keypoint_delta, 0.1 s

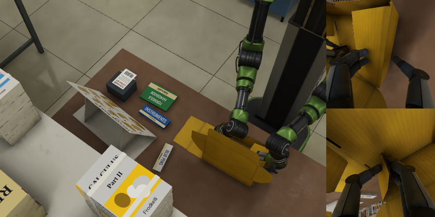R 196 1698 790, -20 93 -30, 46 -18 -87, 0, tips 0 -3 140, 12 11 148, -12 7 146. L 399 1651 703, -33 92 22, 76 40 -51, 53, tips 0 35 146, 12 -35 146, -12 -35 146. Base. Camera 1730, -3 85 52, 100 3 0

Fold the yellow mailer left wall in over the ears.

R500505501501501502501501502t500523486i500472484m500474486 L475492516543503471528526479t500499500i500500500m500498500 B500500500
